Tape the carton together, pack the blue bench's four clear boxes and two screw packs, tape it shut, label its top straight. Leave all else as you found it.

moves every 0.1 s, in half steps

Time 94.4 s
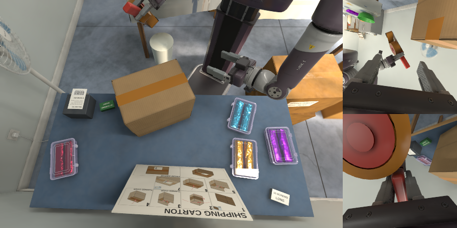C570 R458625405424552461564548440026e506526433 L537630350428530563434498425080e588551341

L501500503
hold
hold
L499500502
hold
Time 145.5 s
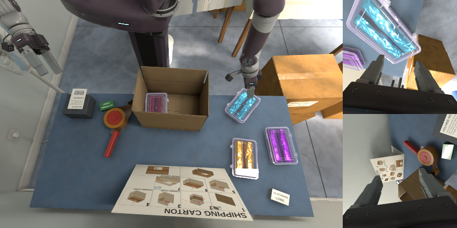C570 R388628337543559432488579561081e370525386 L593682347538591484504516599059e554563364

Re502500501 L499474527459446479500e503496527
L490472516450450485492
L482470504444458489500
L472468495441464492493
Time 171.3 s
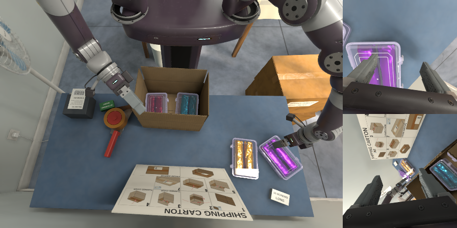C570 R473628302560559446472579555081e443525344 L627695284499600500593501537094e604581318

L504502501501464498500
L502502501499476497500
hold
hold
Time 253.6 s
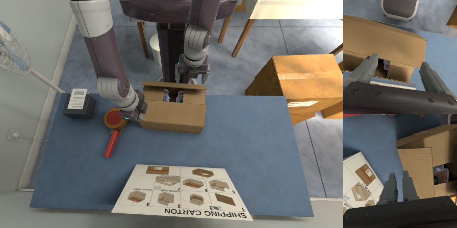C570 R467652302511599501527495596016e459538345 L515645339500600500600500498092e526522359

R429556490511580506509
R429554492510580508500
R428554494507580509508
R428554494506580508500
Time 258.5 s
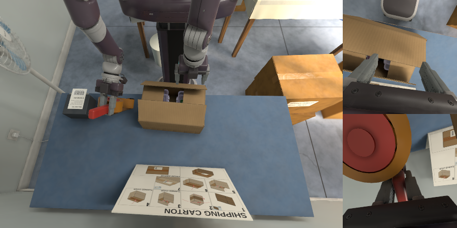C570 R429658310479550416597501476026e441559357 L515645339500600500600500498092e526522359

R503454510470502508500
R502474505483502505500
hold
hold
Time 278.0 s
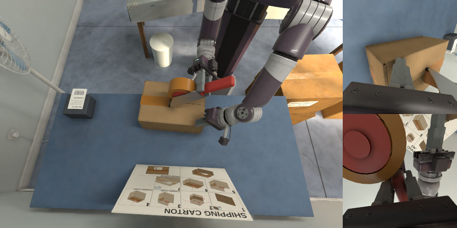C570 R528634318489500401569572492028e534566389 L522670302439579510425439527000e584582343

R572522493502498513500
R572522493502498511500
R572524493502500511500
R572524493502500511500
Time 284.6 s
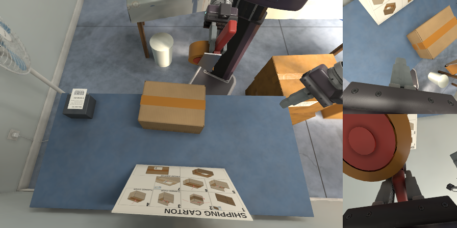C570 R532608344491535407599509494026e539520411 L584618304456589490442480579000e615518356

R463528563519506488500 L551478560497514490500e521464537
R486510527 L519492526e507490511
Le501500498
hold
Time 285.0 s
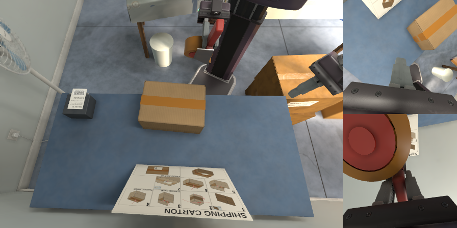C570 R529611349491540409600505492026e536519413 L589616308458590491445482581000e618514361

hold
R500496506501500498500
L499494508
L499496508
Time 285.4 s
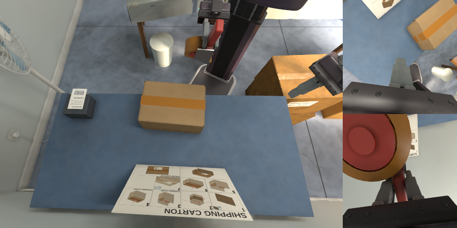C570 R530611349491541409600504493026e536519413 L589616309458590492445482581000e618513361

L498498506
hold
R499498502 L499498502
hold
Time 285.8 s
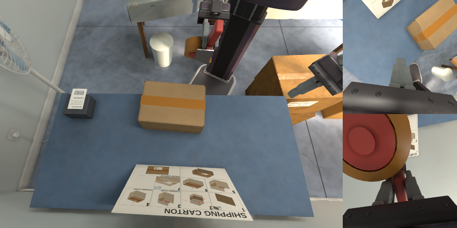C570 R529611349491541409600504492026e536519413 L589616309458590492445482581000e618513361

B501499501
B505495503
B510489507
B516483511
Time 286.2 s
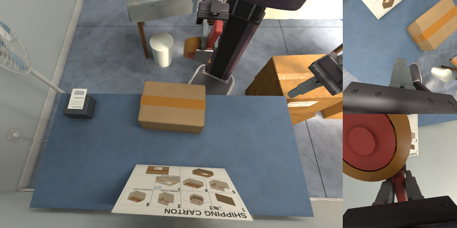C570 R528610347493541409600505494026e533519412 L587616308458590491444482581000e616513360

B521478515
B526473519
B530469522
B535465524
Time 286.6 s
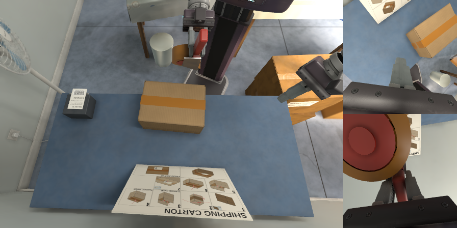C570 R517611340498541409600504500026e520519405 L578616304459590489439482577000e605513358

B539461527
B543457530
B545454532
B547452533
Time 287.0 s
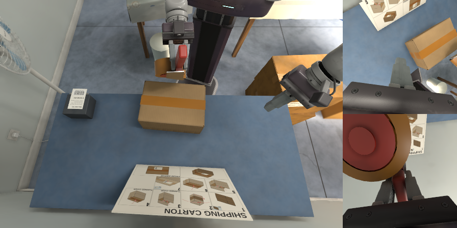C570 R502611326506541409600504509026e500519392 L566616296460590485432482571000e589513353

B550450535
B551449536
B551449536
B551449535
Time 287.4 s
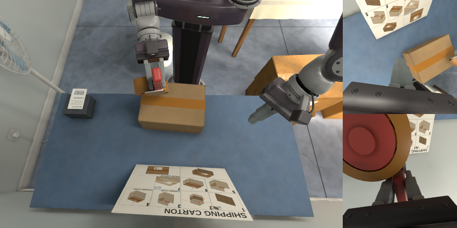C570 R487611311515541410598504518026e477519375 L555616287462590481426482565000e570513345

B550450535
B549451534
B547453533
B544455531
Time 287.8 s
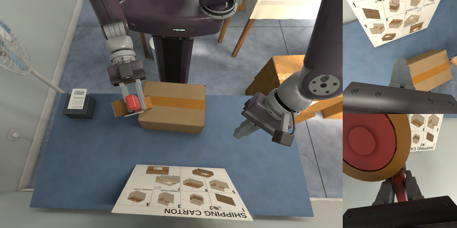C570 R472611291525541412596504529026e456519355 L541616275464590477419482556000e552513335

B541458529
B538462527
B534466524
B529470520
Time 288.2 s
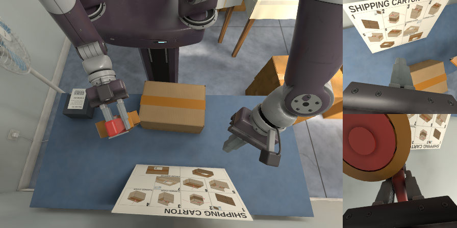C570 R462611276532541414593504537026e442519339 L533616266466590474415482549000e539513327

B524475517
B519480514
B513486510
B508491506
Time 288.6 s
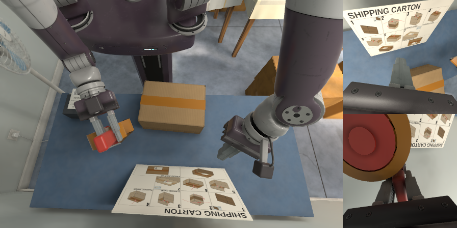C570 R459611269535541416592504540026e435519330 L530616262467591473413482546000e532513322

hold
hold
R496504505 L504500508499506497510
R468542508506508502500 L508512526496532486506
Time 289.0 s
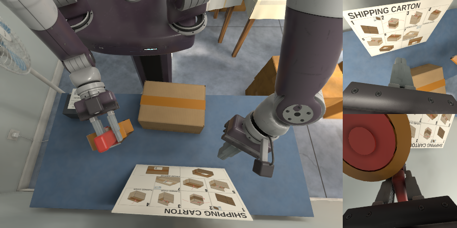C570 R459611269535541416591504540026e434519328 L530616262467591473414483547000e531513321

R433582509509516503500 L511524546497562473507
R416600511509520503500 L513526555496576469500
R412602516508522503500 L514524558495580471505
R412600522504522499500 L516524558497582473500
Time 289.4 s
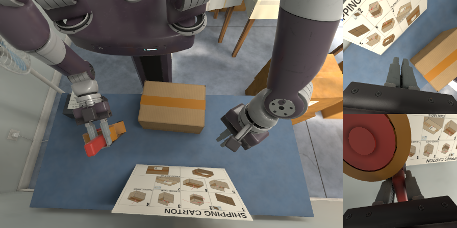C570 R441634271522546414596503527026e431536316 L534622274476596486453502588008e531513322

R413598525501524498500 L519522560498584476500
R409594523494526498500 L518520557499584478500
R412588520494526500500 L517520555501584479504
R444574510510518501500 L516518552502586482500
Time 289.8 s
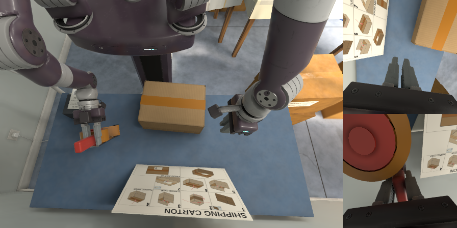C570 R425651275509542410599502511026e421561308 L538627284485599495506506600012e531513323

R479558499528508504500 L516516552503586484503
R498550493537502504500 L518514551505586487500
R503548491539500505500 L519514549506586489500
R502552488539500505500 L514514539503586492500
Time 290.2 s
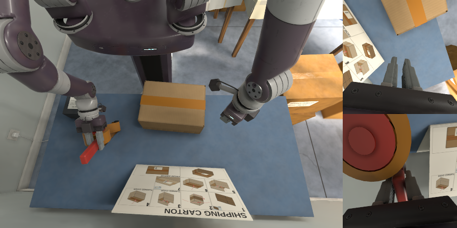C570 R423664273505562422600502508026e421560306 L542630294494600504566501576015e531513324

R501554485537500502500 L507514528498586495505
R500552483537500502500 L500514519495588496500
R498550482539500503500 L497512514492588497500
R499548478539500505500 L498512512492586497500
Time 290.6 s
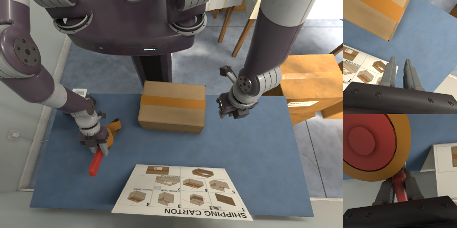C570 R423678268504583445600501509026e421560302 L543634299499600502599501512020e532514324

R502548475537500504500 L500512511493586495505
R503550473537500502500 L499512510493586495500
R502552475539500503500 L498512512496586494500
R502556477539498503500 L498512512496586492500
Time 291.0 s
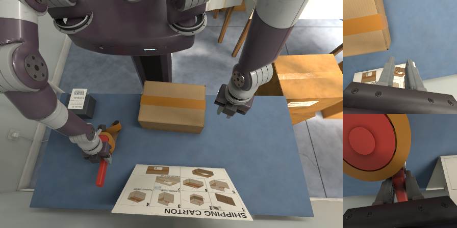C570 R424691262502596470600501509026e421566298 L543638301502600497587497450025e532515324

R502556482535498502500 L496512511496588492505
R500550489531500502500 L496512511496588492500
R498544495527500503500 L497512514496580492500
R497538497522500503500 L499506510498550495500
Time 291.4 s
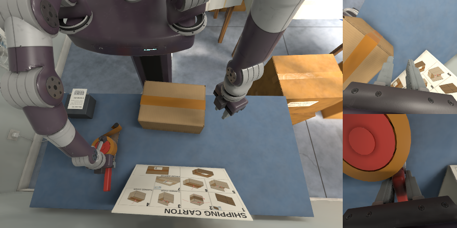C570 R424702259501600494600500510027e421580295 L542641302504600492543491410030e533516323

R499530497518500504500 L501500504499518497500
R497518501
R499506502502500501525
R499500504498500499500 L499498504
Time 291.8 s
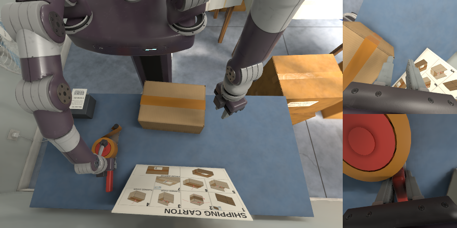C570 R424706259500600501600500510026e421588296 L542641303504600492540491409030e533516323

hold
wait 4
R499498502
hold
hold
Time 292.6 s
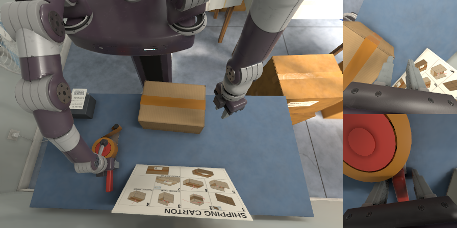C570 R424706259500600500600500510052e421588296 L542641303504600492540491409030e533516323

hold
hold
L498498499
L499498497
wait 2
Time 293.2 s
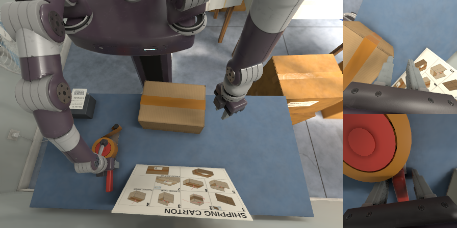C570 R424706259500600500600500510052e421588296 L542641302504600492540491409030e533516323

hold
R497464501
R495432502
R493422502496492501500 L499498504
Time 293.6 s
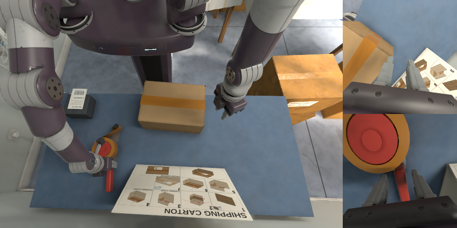C570 R423697259500600499599500510052e421581295 L542641302504600492540491409030e533516323

R489434502489482500497
R481452500478466501500
R475468498471454505497
R475476498472458507500
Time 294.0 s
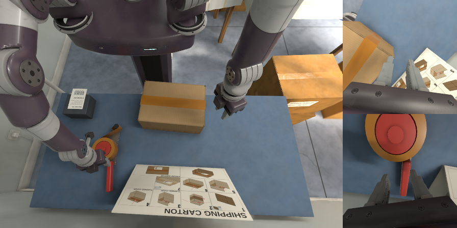C570 R420688259500598482593506536045e419567296 L542641302504600492540491409030e533516323

R480478497476466509500e488484528
R484480497478470507500e489502556 Le504500495
R486478497480472510497e490514577 Le507498492
R484474499476472513500e492520588
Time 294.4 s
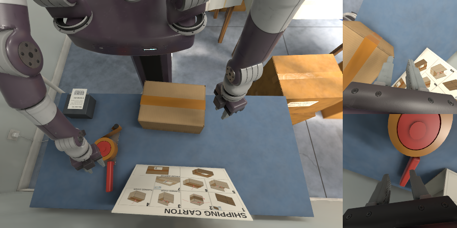C570 R416683257500594466582519554042e416566306 L542641302504600492540491409030e533516323

R481478506476470515500e491526594 Le501502498
R483474507476470515500e491522586
R492472506479472512500e495506556
R497478508482474511500e497488522
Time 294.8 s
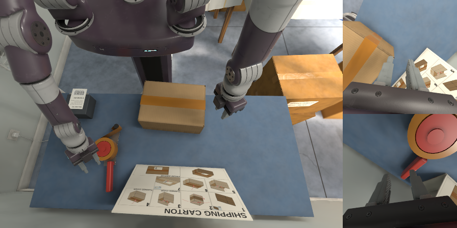C570 R414677257501587451566537566042e415569323 L542641302504600492540491409030e533516323

R499474504481474512497e495476507
R502470507478470514495e494474504
R515458512472458514500e492466504
R523458514473460512500e493470502
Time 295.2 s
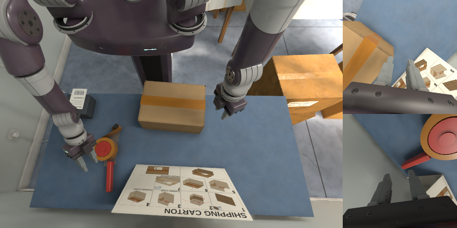C570 R416670258507577437543555572037e413563325 L542641302504600492540491409030e533516323

R515478512485478505500e496486499
hold
R499500502
hold
